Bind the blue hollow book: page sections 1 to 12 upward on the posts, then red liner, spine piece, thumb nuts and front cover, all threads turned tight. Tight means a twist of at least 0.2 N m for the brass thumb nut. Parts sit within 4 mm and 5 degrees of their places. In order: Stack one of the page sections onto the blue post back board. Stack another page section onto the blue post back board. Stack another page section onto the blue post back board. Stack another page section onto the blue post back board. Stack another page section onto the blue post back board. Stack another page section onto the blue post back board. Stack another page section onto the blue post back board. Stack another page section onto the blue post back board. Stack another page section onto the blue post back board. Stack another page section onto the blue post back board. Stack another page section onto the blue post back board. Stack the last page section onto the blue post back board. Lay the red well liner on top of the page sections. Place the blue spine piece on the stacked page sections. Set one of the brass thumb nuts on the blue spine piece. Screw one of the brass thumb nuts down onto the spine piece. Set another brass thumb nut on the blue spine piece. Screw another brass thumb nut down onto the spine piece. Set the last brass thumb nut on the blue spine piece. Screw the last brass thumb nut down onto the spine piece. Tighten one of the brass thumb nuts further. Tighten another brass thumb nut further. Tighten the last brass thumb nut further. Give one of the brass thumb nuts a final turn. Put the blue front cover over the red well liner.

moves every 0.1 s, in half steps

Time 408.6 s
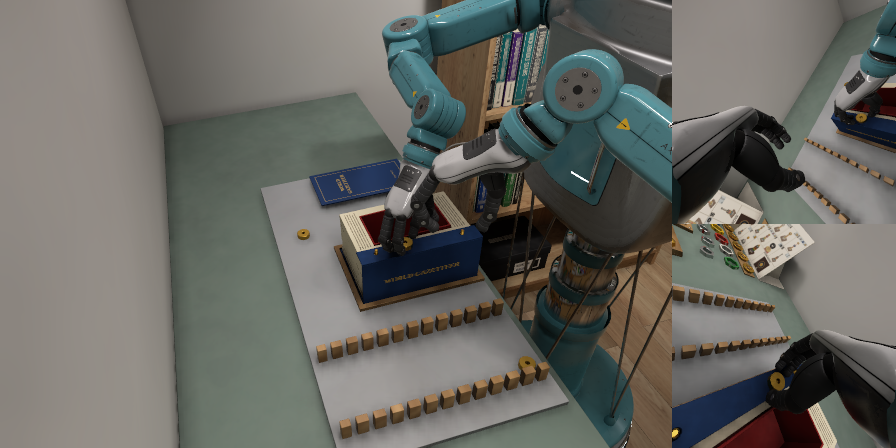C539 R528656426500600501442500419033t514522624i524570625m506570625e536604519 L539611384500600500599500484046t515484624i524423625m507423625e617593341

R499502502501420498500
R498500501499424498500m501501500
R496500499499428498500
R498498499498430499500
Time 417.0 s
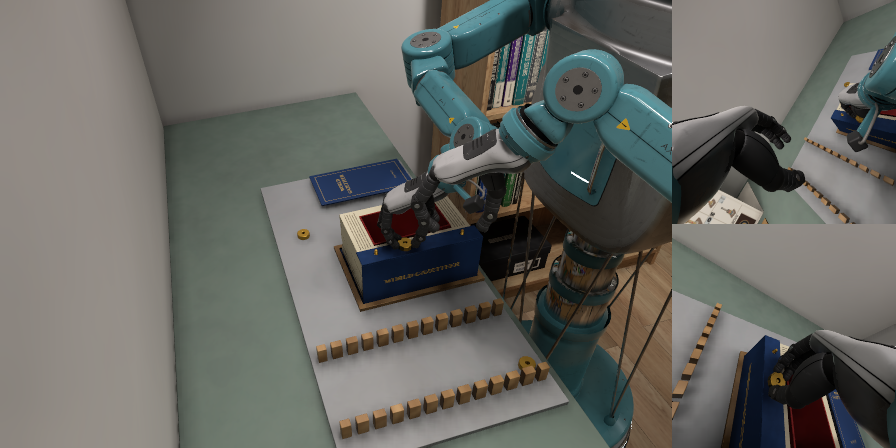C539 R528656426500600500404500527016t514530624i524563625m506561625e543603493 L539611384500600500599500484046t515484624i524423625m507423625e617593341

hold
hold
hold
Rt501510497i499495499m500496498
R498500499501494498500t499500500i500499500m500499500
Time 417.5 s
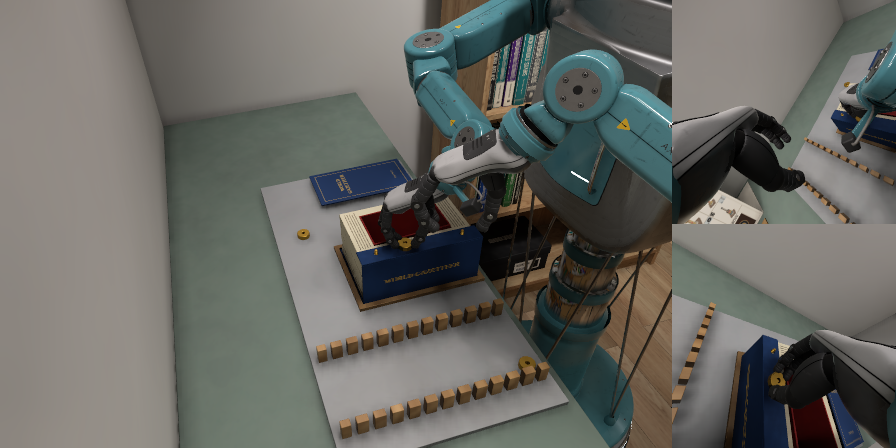C539 R528656426500600500404500529017t514530624i524563625m506561625e544603492 L539611384500600500599500484046t515484624i524423625m507423625e617593341

R498500501501480498500t500499500i500501500m500501500
R498500499500462500500t500499500i500502500m500502500
R500500500500436500500t500499500i500503500m500503500
R500500500500412500500t500498500i500503500m500503500e465478573
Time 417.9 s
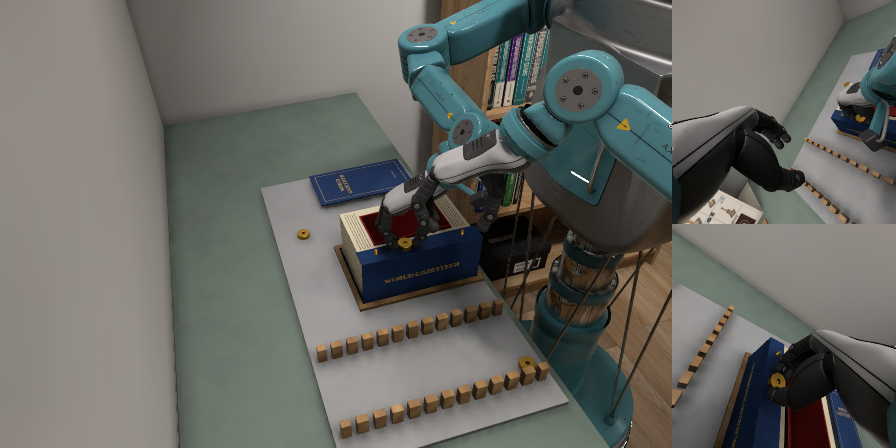C539 R528656426500600500400500501022t514527624i524565625m506564626e541602498 L539611384500600500599500484046t515484624i524423625m507423625e617593341

R499500502501400498500t500494500i500507500m500509500
R499500502501398498500t501494499m500507500
R500500500499400498500t501496500
R502500501498404499500t501499500e488482561
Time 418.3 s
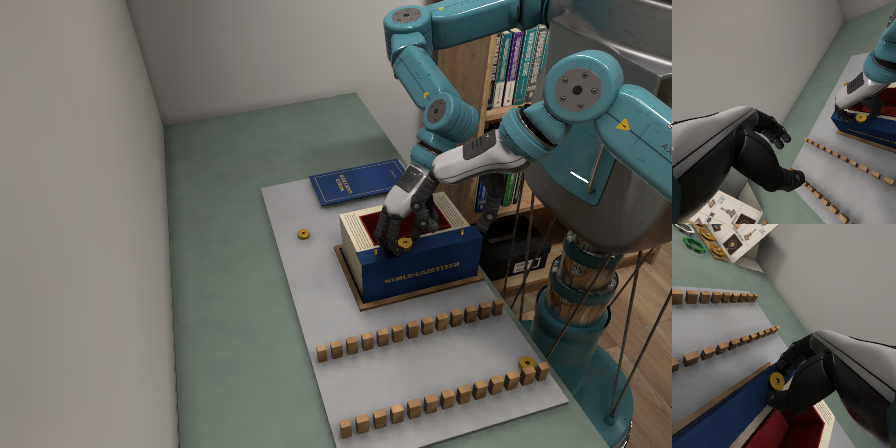C539 R528656426500600501425501434035t515521624i524571625m506571626e535598515 L539611384500600500599500484046t515484624i524423625m507423625e617593341

R500500500498412499500
R500500500501422498500
R500502500501430498500
R498498499498436499500m501500500
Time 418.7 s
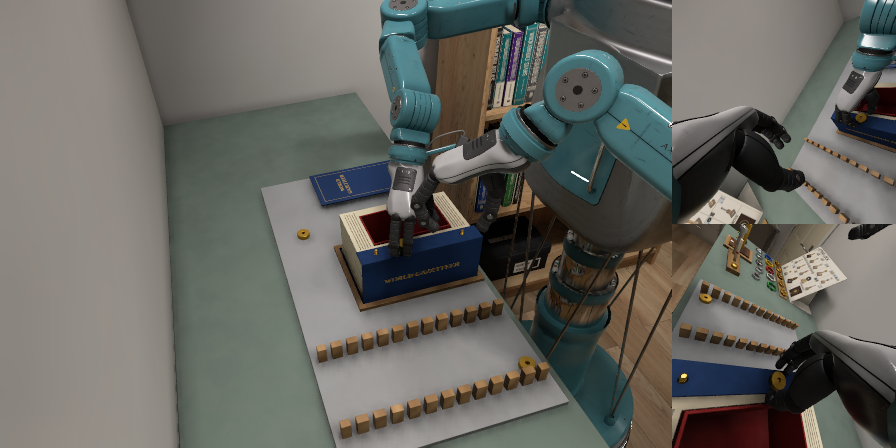C539 R528656426500600501474501403035t515521624i524572625m506572626e534595521 L539611384500600500599500484046t515484624i524423625m507423625e617593341

R498498499498438499500
R498500499500438500500
R498502499500434500500
R500502500500428500500
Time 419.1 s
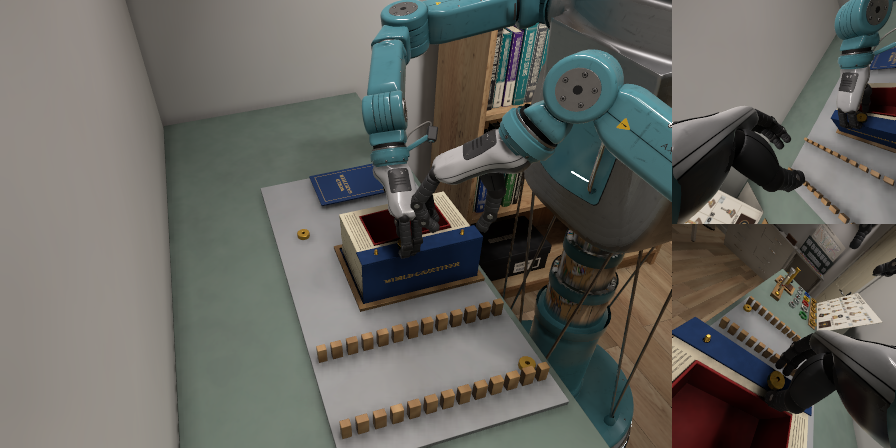C539 R527656426500600501520501402035t515521624i524572625m507571626e535598518 L539611384500600500599500484046t515484624i524423625m507423625e617593341

R502500501500424500500
R502500499500424500500
R501500498500434500500
R501500498500448500500t500503500i500498500m500497500
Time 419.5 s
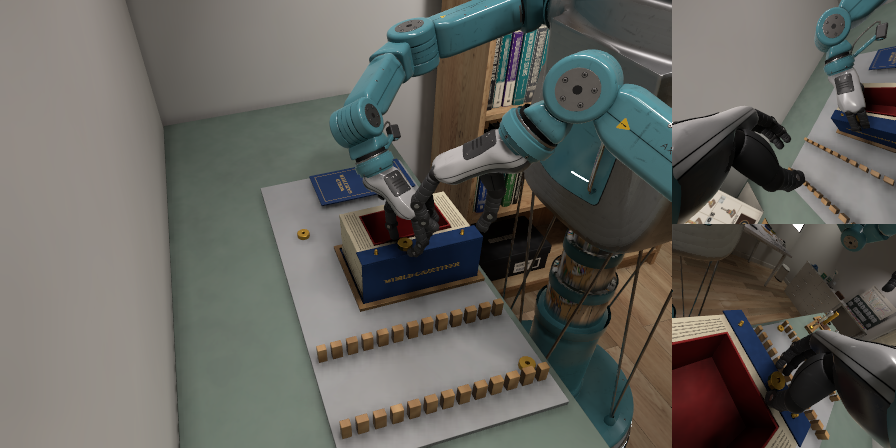C539 R528656426500600500567500425035t515521624i524572625m507571626e538602506 L539611384500600500599500484046t515484624i524423625m507423625e617593341

R500500500500468500500t500509500i500492500m500491500
Rt500512500i500489500m500487500
Rt500511500i500489500m500494500
R500500500501502502500t500499500i499495500
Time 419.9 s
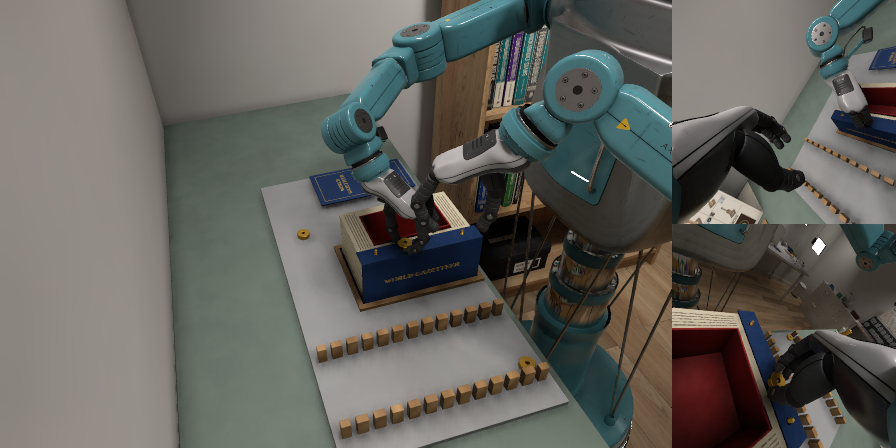C539 R528656426501600500576499436020t515529625i524563625m507563626e540602501 L539611384500600500599500484046t515484624i524423625m507423625e617593341

R500500500501504502500t500505498i499499499m499495498
R498502501500508500500t501513496i498496498m499491497
R498502501500526500500t502517495i499495498m499491496e488496534
R498500499500546500500i499493498m500491496
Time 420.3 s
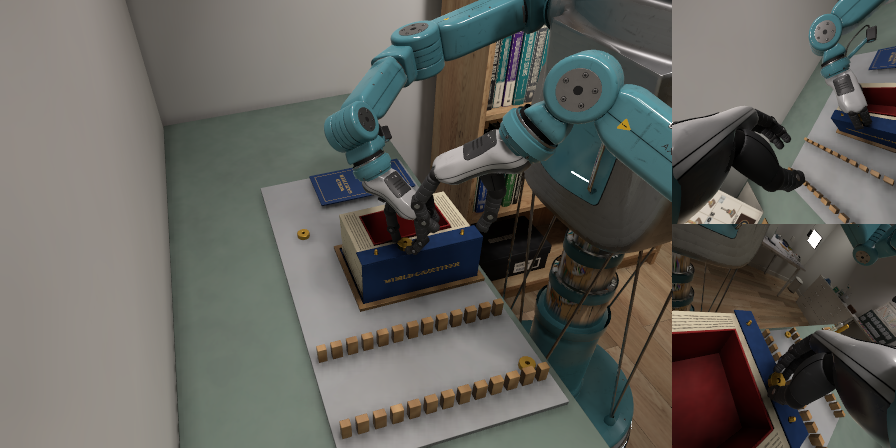C539 R528656426500600500570501429018t515530624i524562625m506563626e539602504 L539611384500600500599500484046t515484624i524423625m507423625e617593341

R498500499500562500500t501518495i499492498m500490496
R498500501500572500500t501519493i498491497m499489495
R499500502498572499500t501521493
R500500500498570499500t501520493e488466545
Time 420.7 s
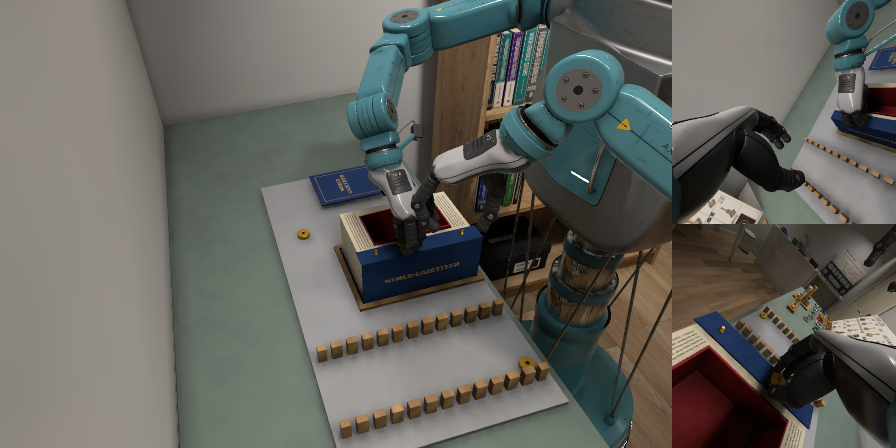C539 R528656426500600501529501404017t516530624i524562625m506562626e535600517 L539611384500600500599500484046t515484624i524423625m507423625e617593341

R498500499500566500500
R498498499500562500500
R498498499498560499500
R498500501498560499500
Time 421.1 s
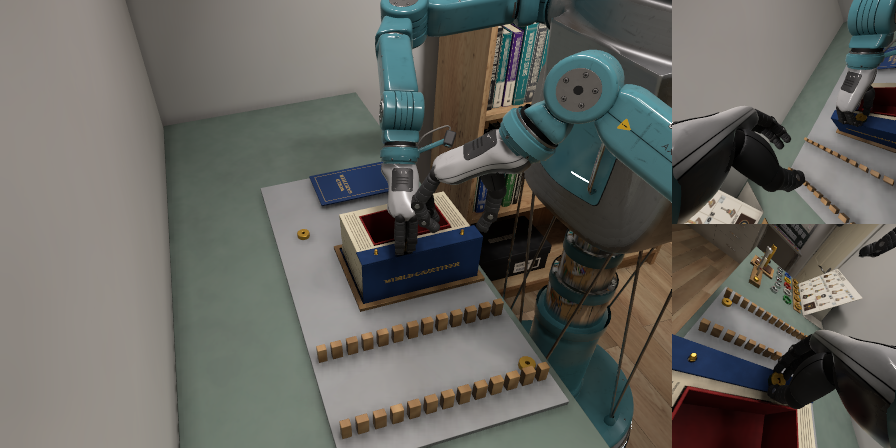C539 R528656426500600500483500401017t516530624i523562625m506562625e534592521 L539611384500600500599500484046t515484624i524423625m507423625e617593341

R498500501500564500500
R498500499500570500500
R498500499500580500500t500520493i499491497
R498500499500588500500e508512452
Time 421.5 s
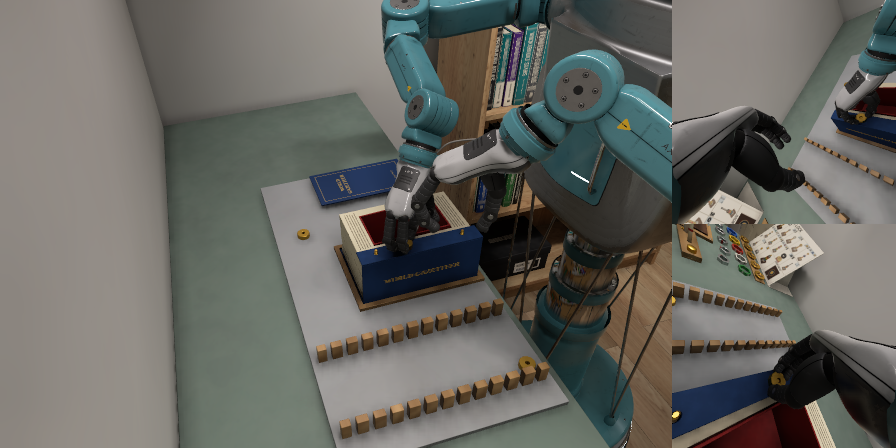C539 R528656426500600500437500422017t516530624i524562625m506562625e534594517 L539611384500600500599500484046t515484624i524423625m507423625e617593341

R498500499500594500500
R498498499500596500500
R498498501500596500500e526516422
R498498501502594501500
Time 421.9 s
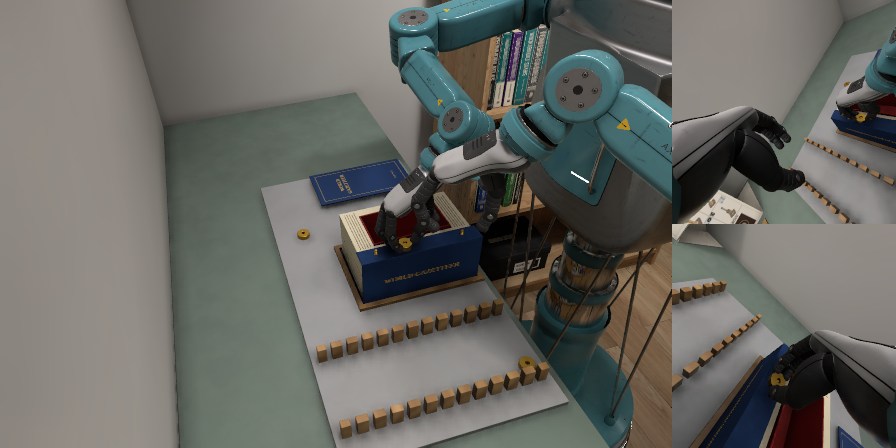C539 R528656426501600499402501480017t515530624i524561625m506562625e538597503 L539611384500600500599500484046t515484624i524423625m507423625e617593341

R499498502502582501500
R499498502502562501500
R499498502499534502500
R499498502499512502500
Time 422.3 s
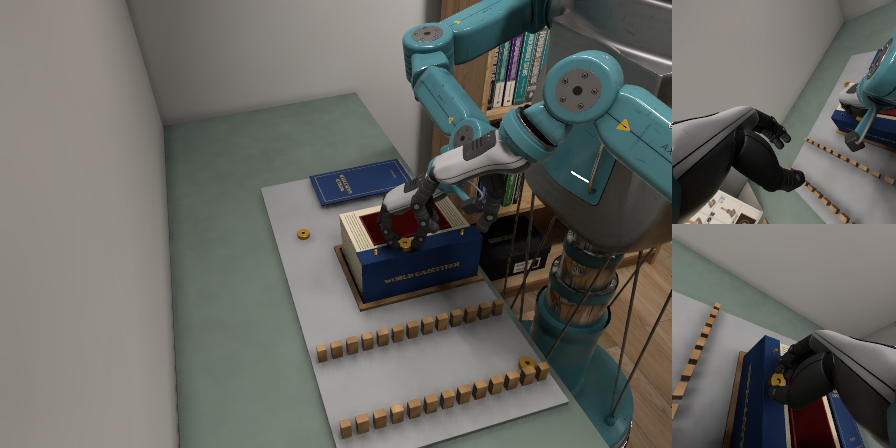C539 R528656426500600500403500526017t514530624i524561625m506562625e543600492 L539611384500600500599500484046t515484624i524423625m507423625e617593341

hold
hold
Rt500516495i499494498m500492497
R499500502500494500500t500505499i500498500m500497499
R499500502500480500500t500499500i500501500m500501500
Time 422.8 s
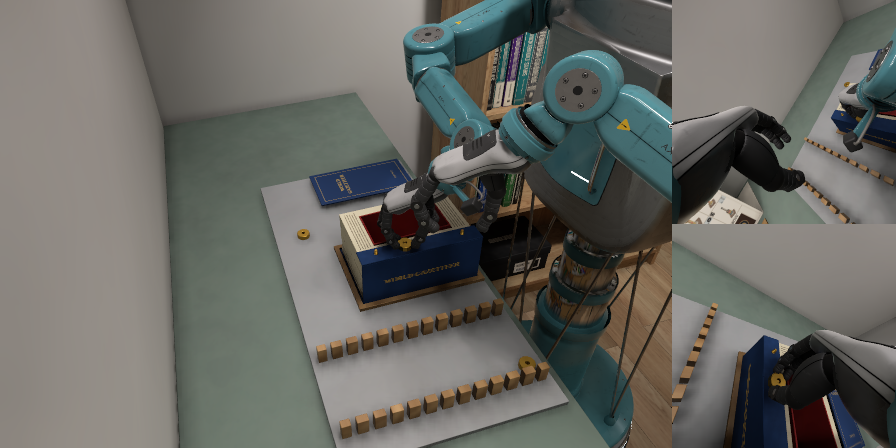C539 R528656426500600500404500526018t514529624i524561625m506562626e543601492 L539611384500600500599500484046t515484624i524423625m507423625e617593341

R499500502501460498500t500499500i500501500m500501500
R500500500501432498500t500499500i500502500m500502500
R500500500500408500500t499499500i500503500m500503500
R499500502500398500500t499496500i500506500m500507500e468480584
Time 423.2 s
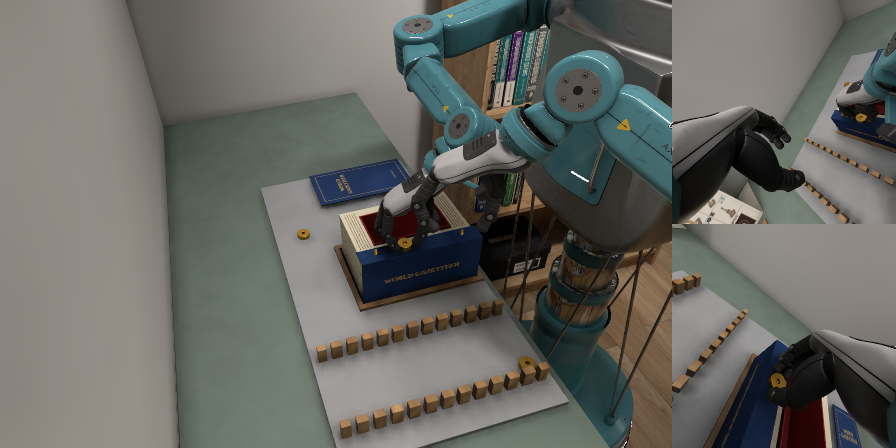C539 R527656426500600500400500491022t515527625i524563625m506564626e539599503 L539611384500600500599500484046t515484624i524423625m507423625e617593341

R502500501500396500500t500493499i500507500m500507499
R502500501501398498500t500495499i500506500
R502500501499402498500t501498500e487484563
R502500501499412498500
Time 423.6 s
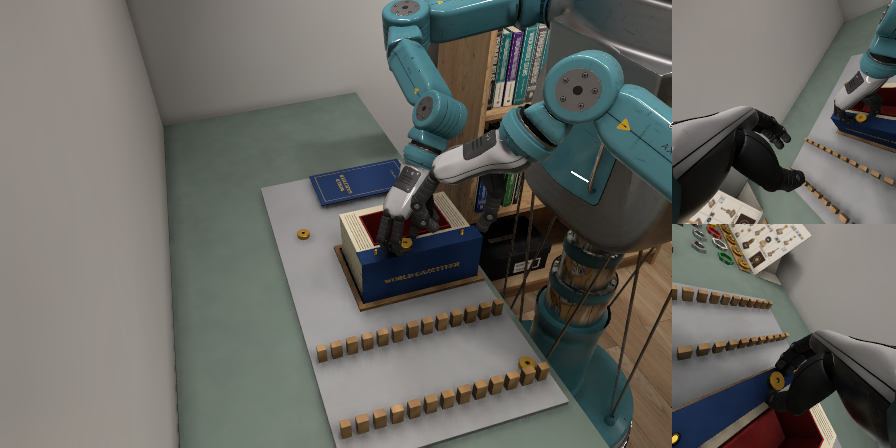C539 R527656426500600501438501421035t515521624i524571625m506571625e535595517 L539611384500600500599500484046t515484624i524423625m507423625e617593341

R502500501498422499500
R500500500498430499500
R501498498498436499500
R500498500498438499500
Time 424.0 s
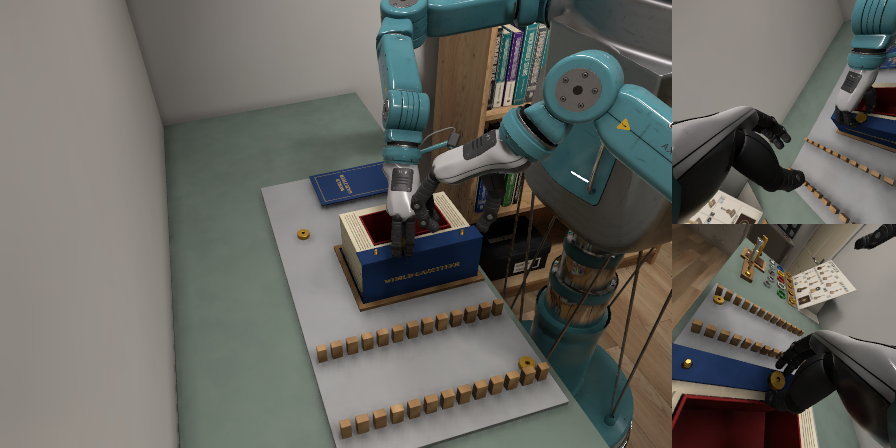C539 R527656426500600501486501401035t515521624i524571625m506571625e534594521 L539611384500600500599500484046t515484624i524423625m507423625e617593341

R500500500498438499500
R500502500500434500500
R500500500500428500500
R502500499500422500500
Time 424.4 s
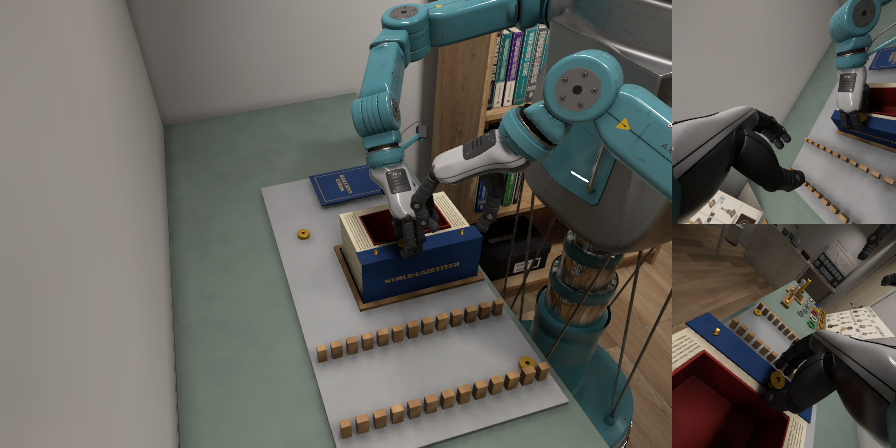C539 R527656426500600500534500406035t515521624i524571625m506572625e535599516 L539611384500600500599500484046t515484624i524423625m507423625e617593341

R502500499500422500500
R501500498500434500500
R500500500500450500500t500504500i500498500m501498500
R500500500499470502500t500509500i500492500m501493500
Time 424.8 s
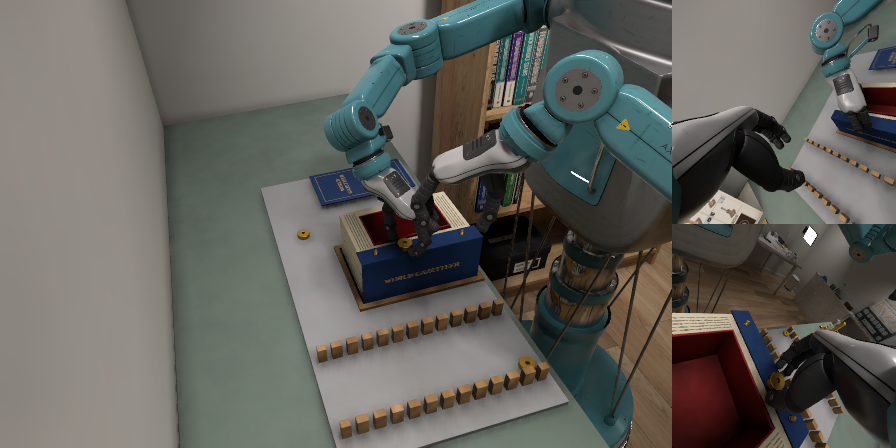C539 R528656426501600500573500432034t515522624i524571625m506571625e539602502 L539611384500600500599500484046t515484624i524423625m507423625e617593341

Rt500513500i500489500m500489500
Ri500489500m500489500
Rt500504499i499500500m500500499
R500502500502502501500t501511496i498498498m500500498
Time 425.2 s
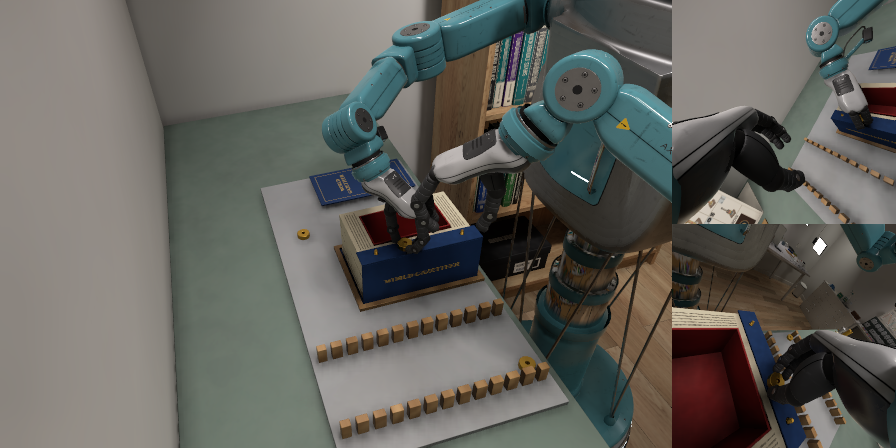C539 R528656426500600500577500436019t515529625i525563626m506562626e540602501 L539611384500600500599500484046t515484624i524423625m507423625e617593341

R499502502502508501500t502519493i498494497m499496497e495494509
R500500500500526500500m499494497e488494534
R501500498500546500500t503519494i499490497m500491497
R501500498500562500500t503518494
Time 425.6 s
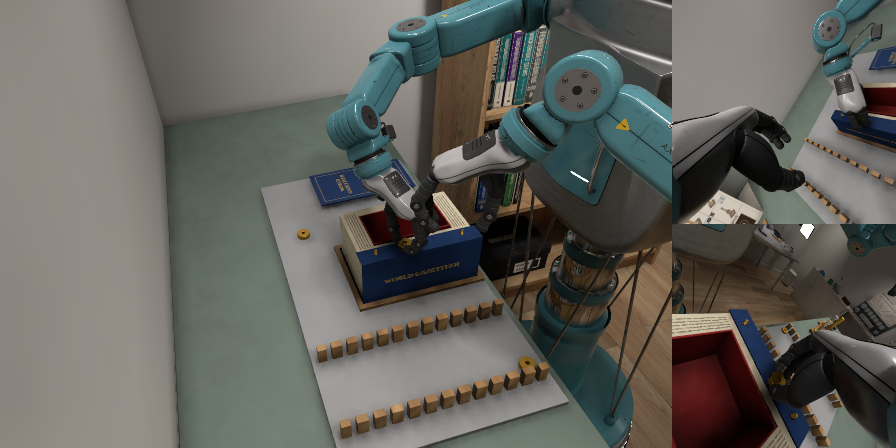C539 R527657427500600501564501423017t514532624i524564625m506563624e538601507 L539611384500600500599500484046t515484624i524423625m507423625e617593341

R501500498498572499500i498489497m500493498
R500500500498572499500i498490497e484474558
R500500500498570499500
R501500498500566500500
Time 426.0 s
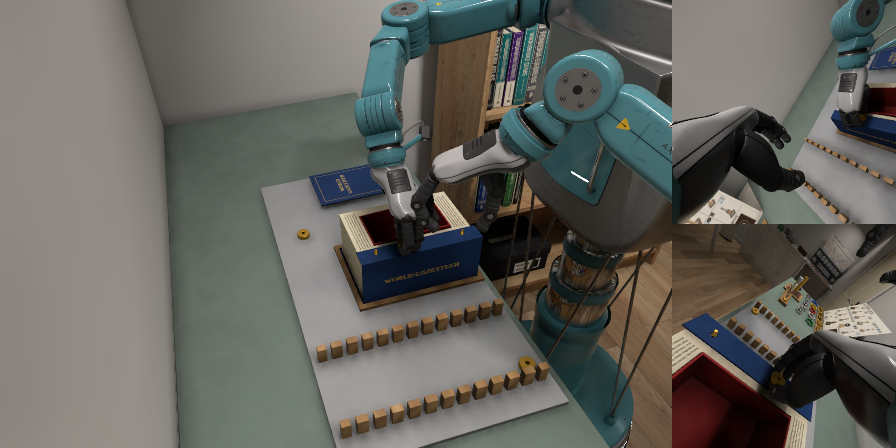C539 R527656427500600501524501403017t515531624i524564625m506563624e535596519 L539611384500600500599500484046t515484624i524423625m507423625e617593341

R501498498498562499500
R501500498499558498500
R501500498501560498500
R501500498500564500500
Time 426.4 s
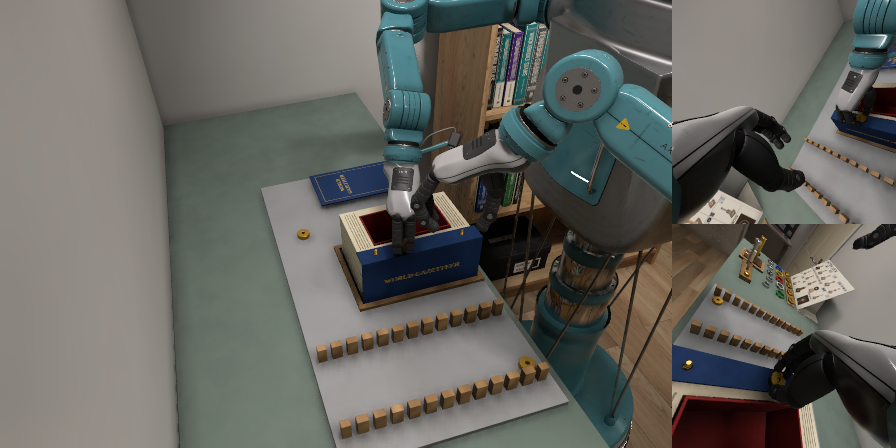C539 R528656427500600500474501403017t514531624i524564625m506563624e534590520 L539611384500600500599500484046t515484624i524423625m507423625e617593341

R499500498500568500500
R499500498500578500500
R499500498500588500500e508512454
R499500498500596500500
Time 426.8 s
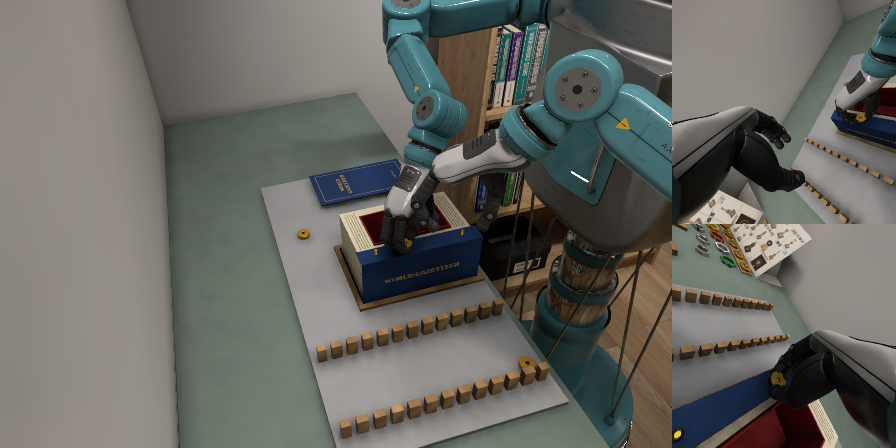C539 R528657427501600500427500432017t514531624i524563625m506563624e535592515 L539611384500600500599500484046t515484624i524423625m507423625e617593341

R498500499502598501500
R496500499502600501500e525516418
R496498499502598501500e533528418
R498498499502584501500
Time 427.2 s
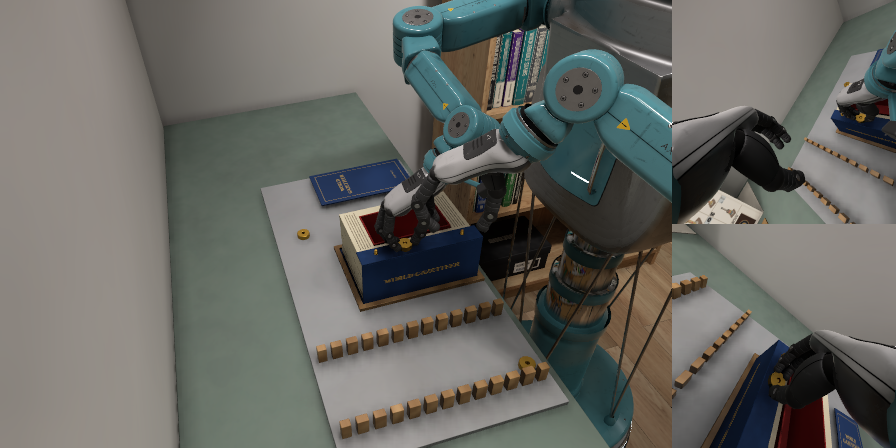C539 R528656426501600499400501496017t514531624i524563625m506562624e539597499 L539611384500600500599500484046t515484624i524423625m507423625e617593341

R498500501502564501500
R498500501502538501500
hold
Rt505520494
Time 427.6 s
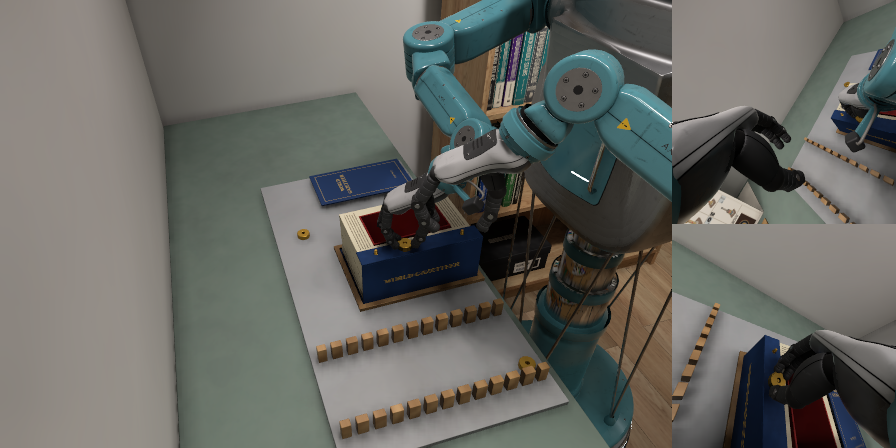C539 R528657426500600499403500525017t513531624i524563625m506562624e543600492 L539611384500600500599500484046t515484624i524423625m507423625e617593341

hold
Rt504515495i499494498m500495498
Rt501505499i500498500m500498500
R498500501500496500500t500499500i500501500m500501500
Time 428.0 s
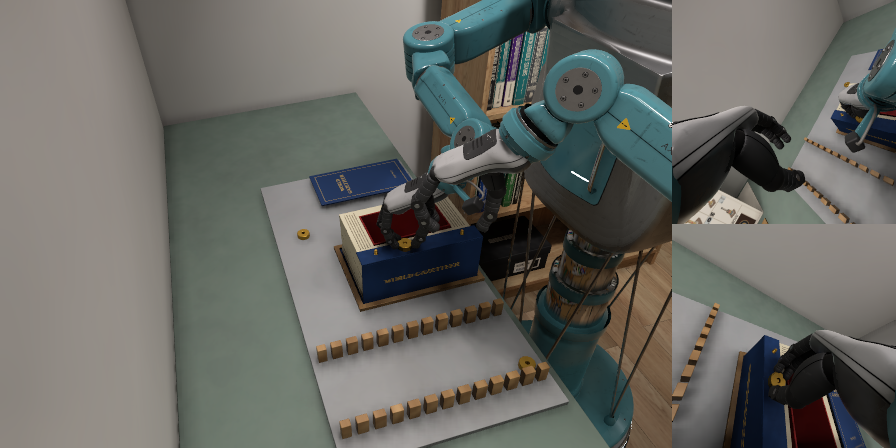C539 R528656426500600499403500525018t514530624i524563625m506563624e543600492 L539611384500600500599500484046t515484624i524423625m507423625e617593341

R498500501501482498500t500499500i500501500
R498500501502462499500t500499500i500502500m500502500
R499500502502434501500t500499500i500503500m500503500
R499500502500412500500t500495499i500506500m500506500
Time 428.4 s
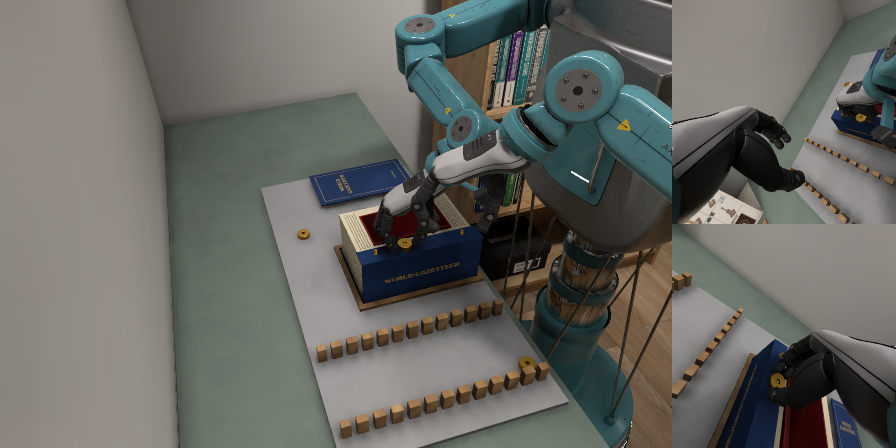C539 R528656426500600500401500489024t514527625i524566625m506565624e540598499 L539611384500600500599500484046t515484624i524423625m507423625e617593341

R499502502501400498500t501493499m500506500
R499502502501398498500i500504501m500505501e475482580
R500500500500400500500t501497501
R502500501501406498500t501500501i500502500
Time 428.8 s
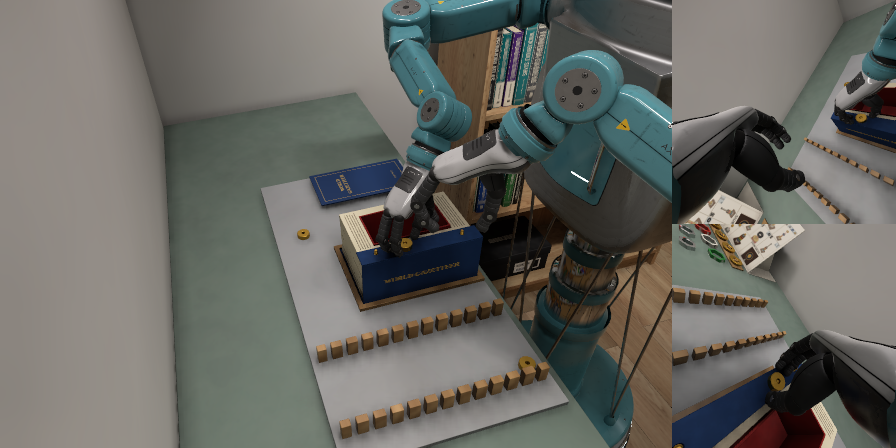C539 R528657426500600501434500425035t515521624i524571626m506571625e535595515 L539611384500600500599500484046t515484624i524423625m507423625e617593341

R499500502501416498500
R498500501499424498500
R498500499498432499500
R498498499498438499500m500501500
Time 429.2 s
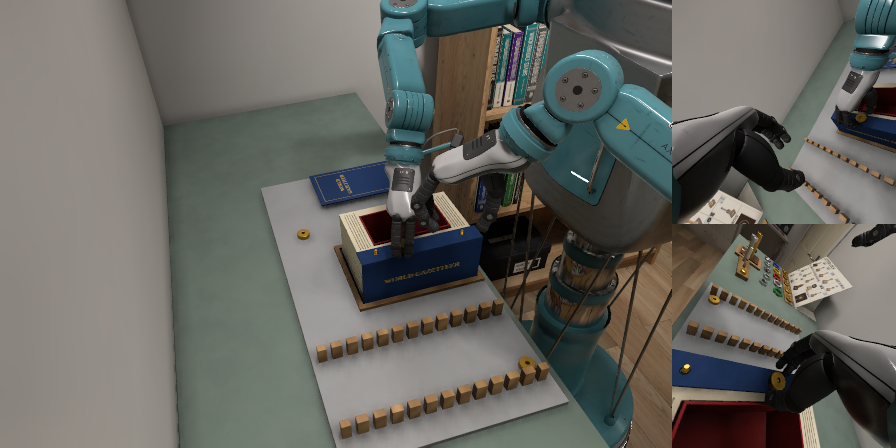C539 R528657426500600500482500402035t515521625i524572625m506571625e534593521 L539611384500600500599500484046t515484624i524423625m507423625e617593341

R498500499500440500500
R500500500500440500500
R500502500502434501500
R500500500500428500500
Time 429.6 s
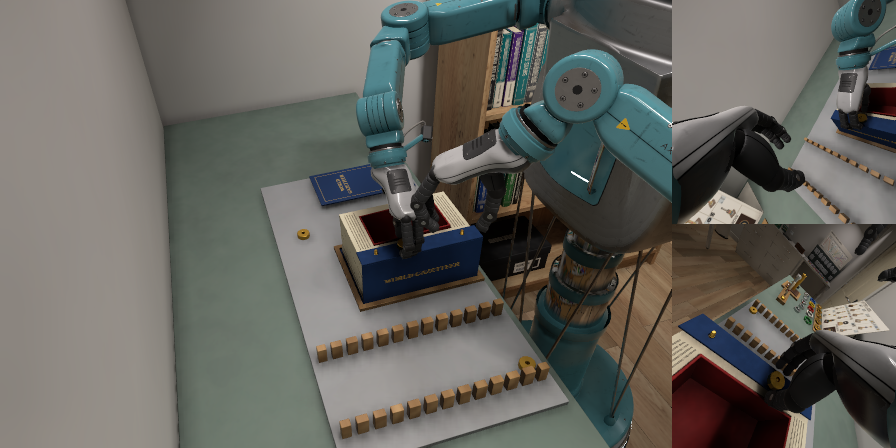C539 R527656426500600501528501404036t515521625i524572625m506572625e535598518 L539611384500600500599500484046t515484624i524423625m507423625e617593341

R502500501500424500500
R502500501500424500500
R501500498500432500500
R501500498500448500500t500504500i500498500m500497500
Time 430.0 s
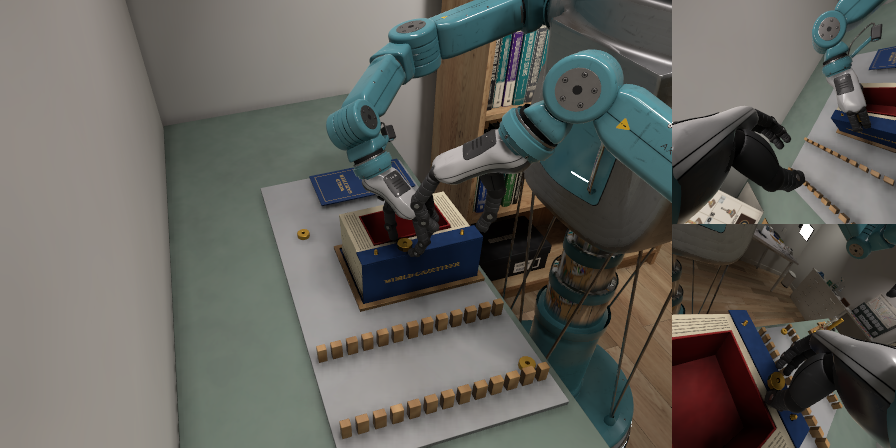C539 R528656426500600500571500430035t515522625i524572625m506572625e538602505 L539611384500600500599500484046t515484624i524423625m507423625e617593341

R500500500500470500500t500509500i500492500m500492500
R499502502502488501500t500513500i500488500m500488500
Rt500508500i500489500m500489500
R500500500499502502500t500505498i500500499m500499499
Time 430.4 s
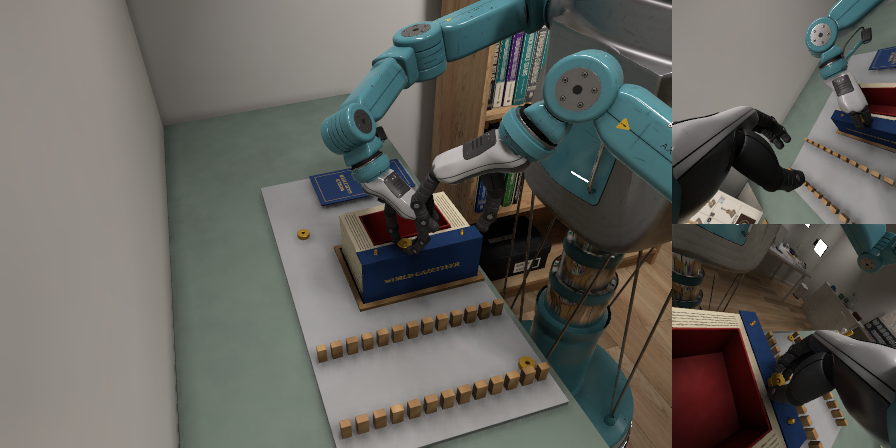C539 R528656426500600500577500437019t515529625i524562626m506563627e540602500 L539611384500600500599500484046t515484624i524423625m507423625e617593341

R500500500499504502500t501512495i499499498m500497496e494494506
R498502501500508500500t502520492i498496497m500494495e495494511
R498500499500526500500i499493498m500492496
R501498498500546500500t502518494i499492498m500490497
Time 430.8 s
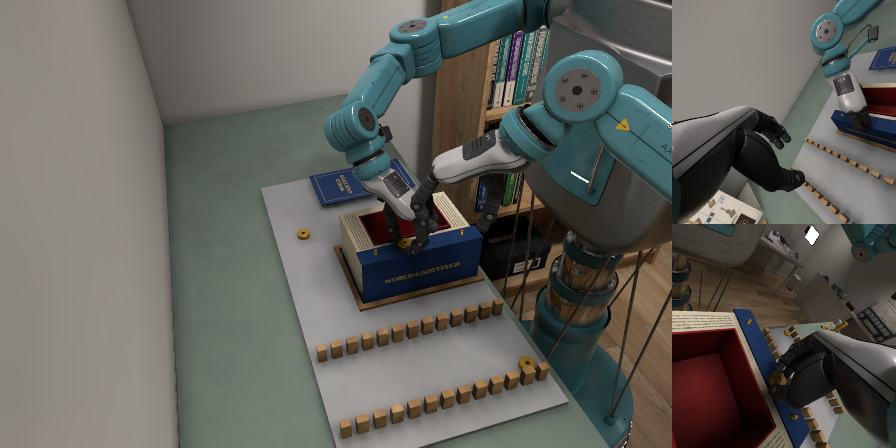C539 R527657427500600500568501427017t516532623i524564625m506565624e539601504 L539611384500600500599500484046t515484624i524423625m507423625e617593341

R501498498500564500500t501514496i499493499m499492498
R501498498500572500500t501511497i499495499m499493498e482482566
R501498498500572500500t501513497
R500498500498570499500t501515495i498494498
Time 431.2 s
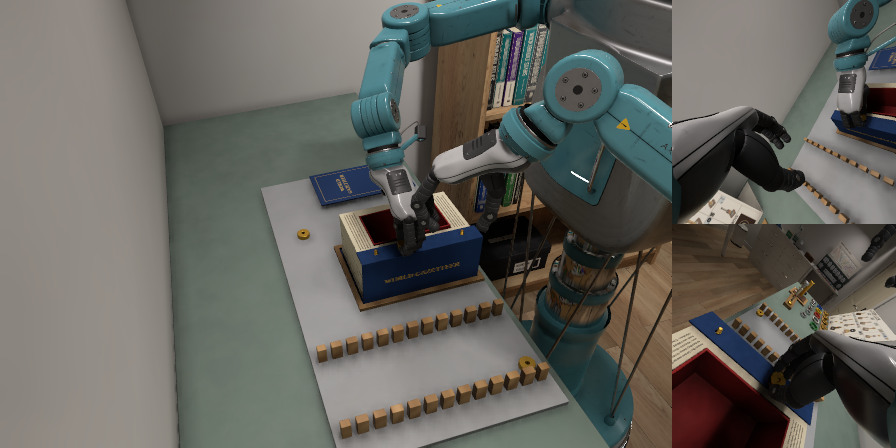C539 R528657426500600501524501403017t515531624i524563625m506563625e535598516 L539611384500600500599500484046t515484624i524423625m507423625e617593341

R500498500498566499500t502518494i498493498m500493497
R501498498498560499500
R499498498498558499500m500492497
R499498498501560498500
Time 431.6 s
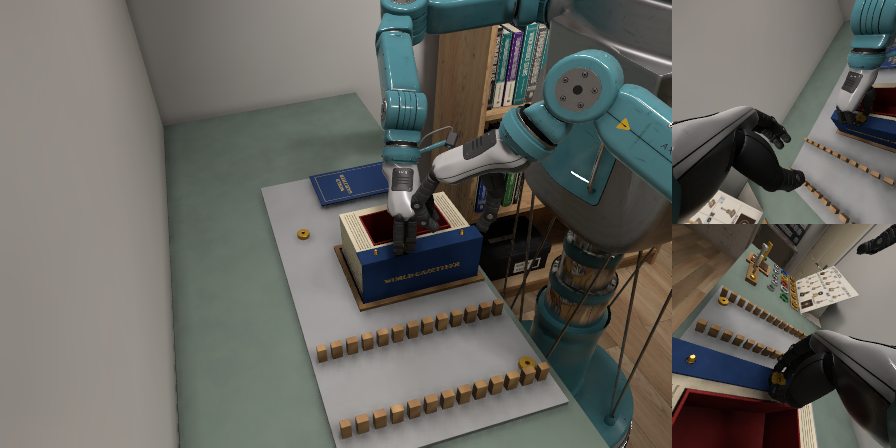C539 R528657427500600500480500402017t515532624i524563625m505563625e534591521 L539611384500600500599500484046t515484624i524423625m507423625e617593341

R498500499501564498500
R499500498500568500500e501498482
R499498498500578500500
R498498499500586500500
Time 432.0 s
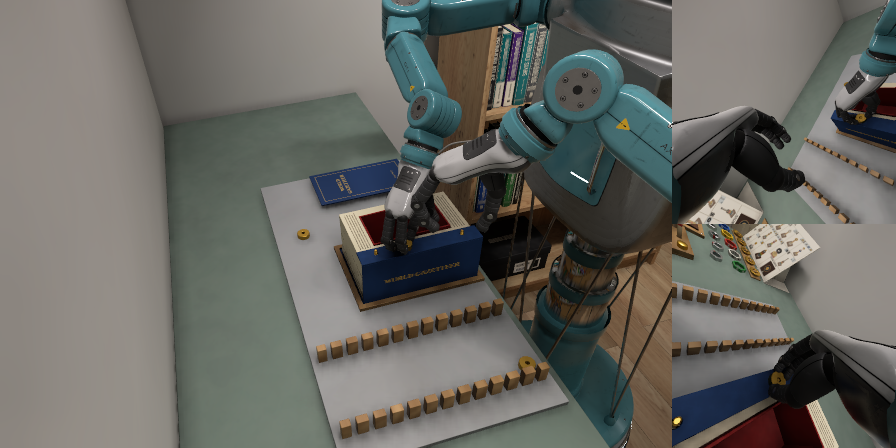C539 R528657426501600500439501420017t515532624i524563625m505563625e534591517 L539611384500600500599500484046t515484624i524423625m507423625e617593341

R498500499500594500500e513514443
R496500499500598500500
R496498499502600501500
R496498499502598501500
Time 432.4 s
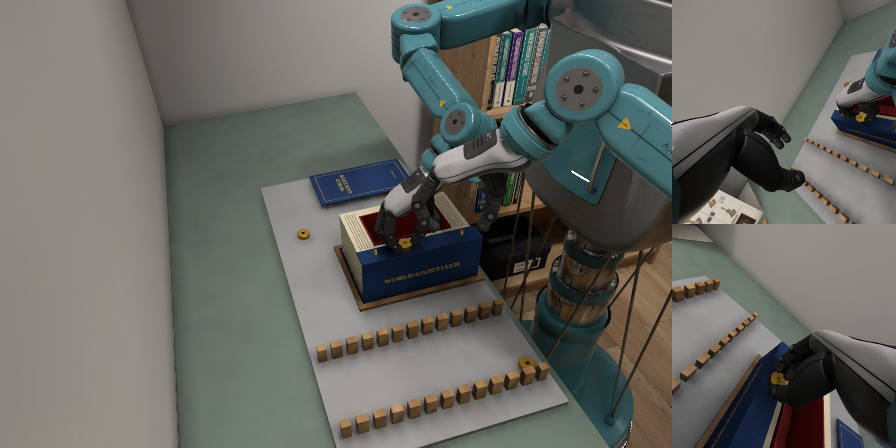C539 R528657426501600499401501486017t515531624i524563625m505563625e538595503 L539611384500600500599500484046t515484624i524423625m507423625e617593341

R498498499502584501500e531532432
R499498502502564501500
R499498502502538501500
hold
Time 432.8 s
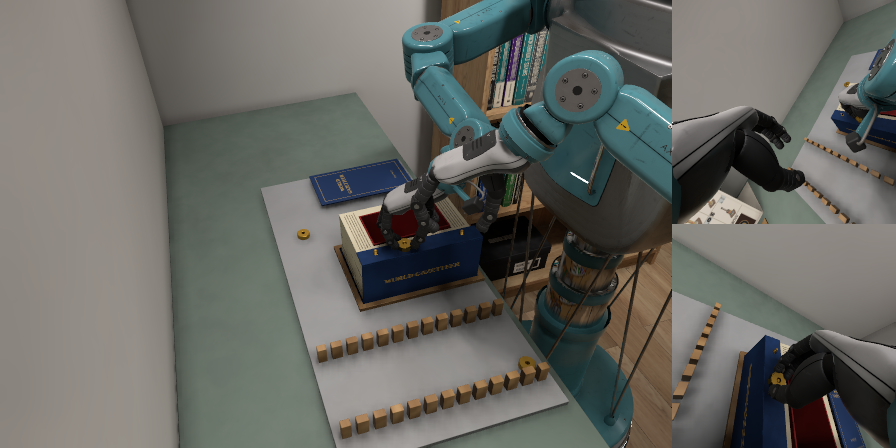C539 R528657426500600500403500525017t515531624i524563625m505563625e543600492 L539611384500600500599500484046t515484624i524423625m507423625e617593341

hold
Rt501514496i499494498m500495498
R498500501500496500500t500505499i500498499m500498499
R498500501500480500500t500499500i500501500m500501500
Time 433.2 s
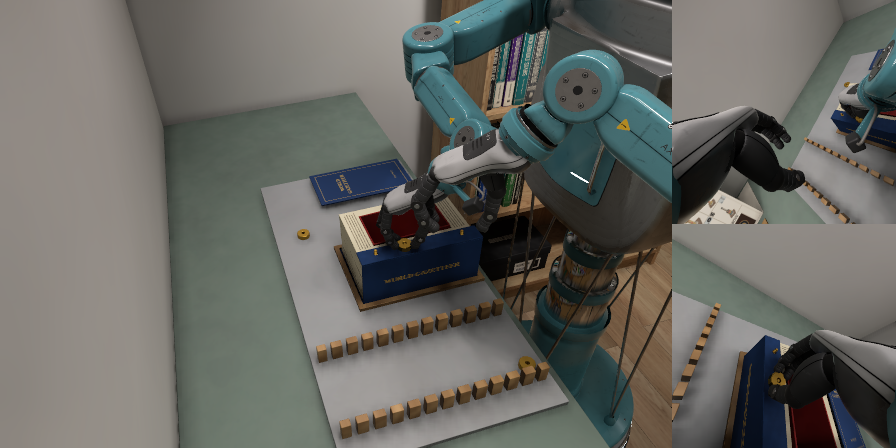C539 R528657426500600500403500523018t515530624i524563625m505563625e543600492 L539611384500600500599500484046t515484624i524423625m507423625e617593341

R499500502500462500500t500499500i500502500
R498500501500434500500t500499500i500502500m500502500
R499500502501410498500t499499500i500503500m500503500e468482576
R499500502501398498500t499495499i500506500m500506500
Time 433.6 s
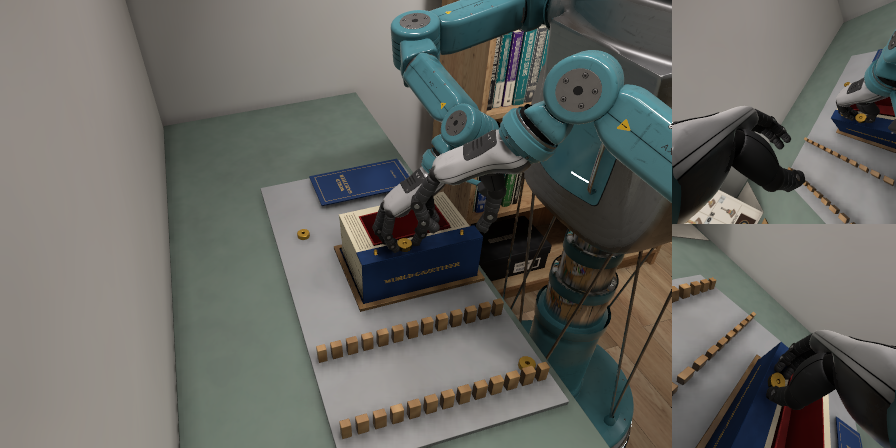C539 R527656426500600500404500471024t515527625i524566625m505566625e538598503 L539611384500600500599500484046t515484624i524423625m507423625e617593341

R499502502500398500500t499494499m501506500e475480580
R502502501500400500500t500494500
R502500501501404498500t500497500i500502500
R502500501501414498500
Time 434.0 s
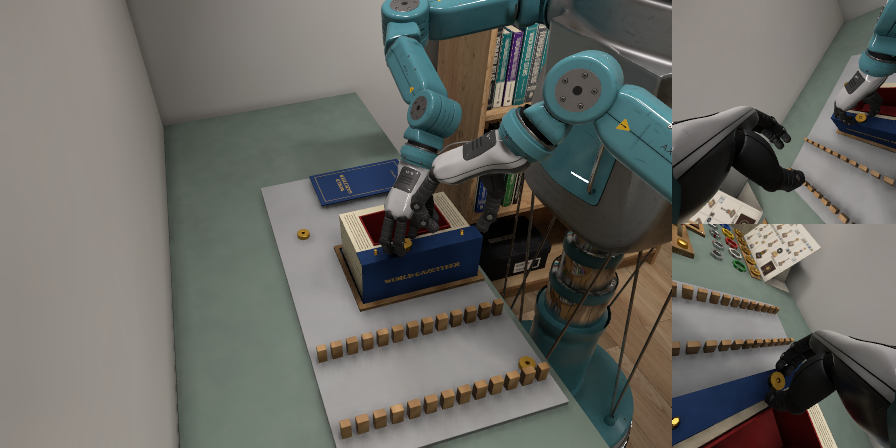C539 R527657426500600501446501416035t515521624i524571625m506571625e534594517 L539611384500600500599500484046t515484624i524423625m507423625e617593341

R500500500499424498500
R500500500498432499500e498488512
R498500499498438499500
R498500499498440499500
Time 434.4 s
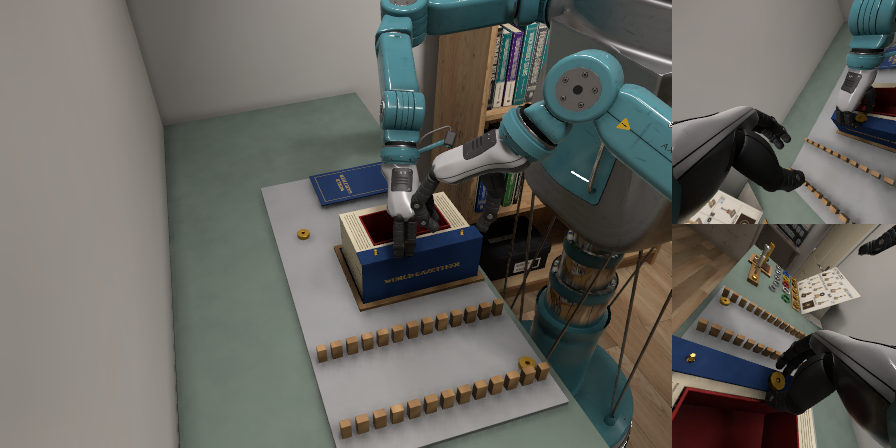C539 R527657426500600500492500400035t515521624i524571625m506571625e534592520 L539611384500600500599500484046t515484624i524423625m507423625e617593341

R500500500501438498500
R500500500500434500500
R502500501500428500500
R500502500500424500500
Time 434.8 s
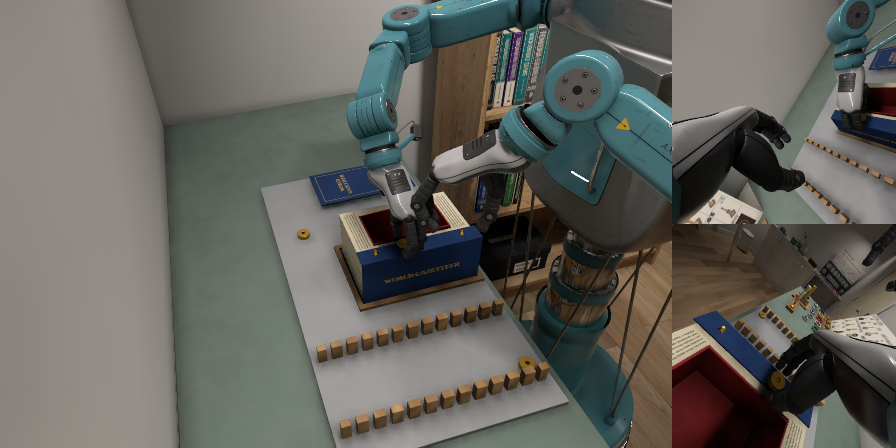C539 R527656426500600500534500406035t515521624i524571625m506571625e535599516 L539611384500600500599500484046t515484624i524423625m507423625e617593341

R501500498500422500500
R502500499500432500500
R502500501500448500500t500502500i500499500m500498500
R500500500499470502500t500508500i500493500m500492500
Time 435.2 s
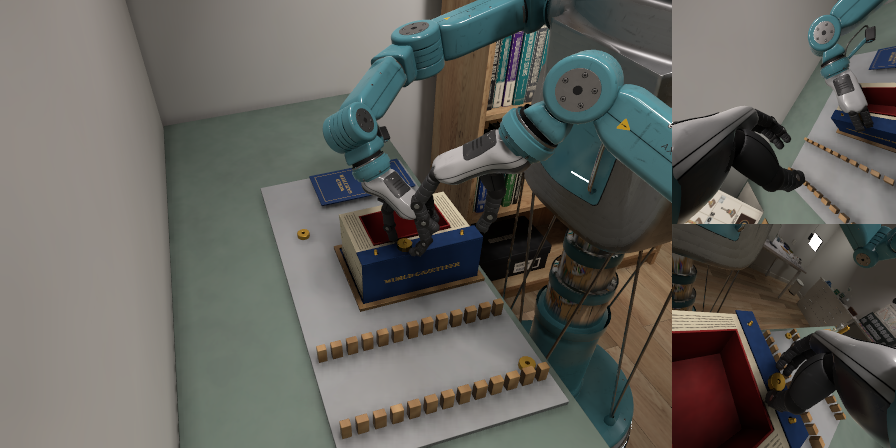C539 R528656426501600500576499435033t515522624i524571625m506570625e539602502 L539611384500600500599500484046t515484624i524423625m507423625e617593341

Rt500511500i500490500m500489500
Rt500511500i500490500m500490500
R499502502502502501500t500498500i500496500m500495500
R500502500t500500499i500501500m500499499
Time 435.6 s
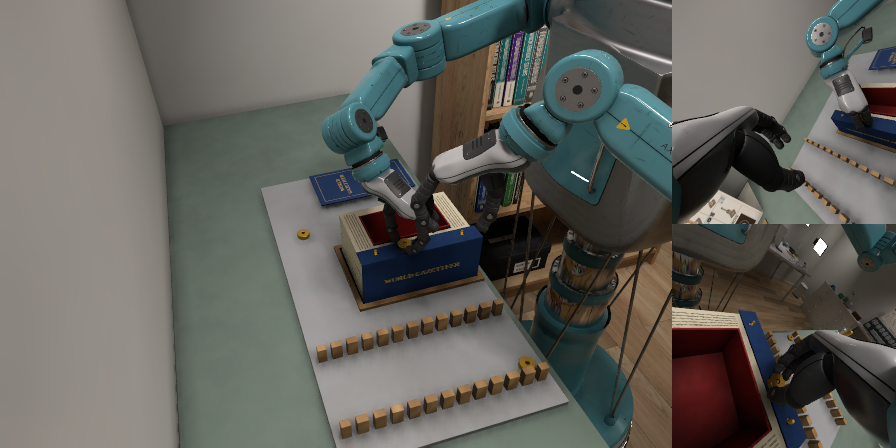C539 R528656426500600500577500436020t515527625i524562625m506562626e540601500 L539611384500600500599500484046t515484624i524423625m507423625e617593341

R498502499500508500500t501509497i499498499m500496498
R498502501500526500500t502518495i499494498m500493497e486496533
R499500502500546500500t502516496i499494498m500494497
R499500502500564500500m499493497
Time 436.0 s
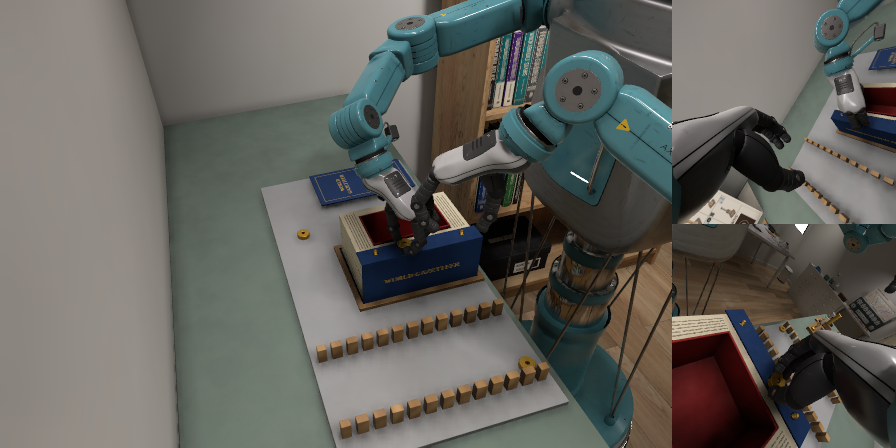C539 R527657426500600501560501420018t515530624i524562625m507563625e538601507 L539611384500600500599500484046t515484624i524423625m507423625e617593341

R500500500500572500500t502515496i499494498m499491497
R500500500500572500500t502516495i499493498
R500500500500570500500t502518495i499492498m500490496e490462541
R500500500498566499500t502519494
